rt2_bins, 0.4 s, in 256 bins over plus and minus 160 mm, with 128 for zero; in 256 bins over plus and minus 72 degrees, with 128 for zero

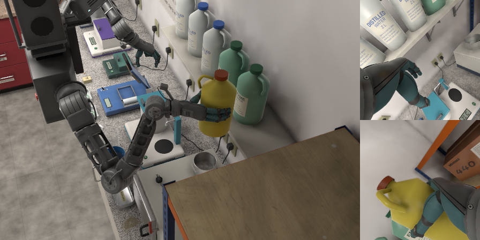R 505 -532 832, 96 26 -2, 27 -96 1, 96, tips 7 -11 121, 18 116 116, 1 116 118, -13 117 116. L 436 45 586, 0 0 -100, -95 31 0, 69, tips 15 -5 125, 24 -89 125, 6 -89 125, -10 -40 66. Base. Camera -36 -1451 1813, 28 64 -72, 92 -38 2

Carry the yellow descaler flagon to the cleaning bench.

0 128 128 127 128 128 128 0 128 128 128 128 128 128 128 128 128 128 127 128 128 128 128 128 128 128 72 128 128 128 128 128 128 128 128 128 128 128 128 127 99 116
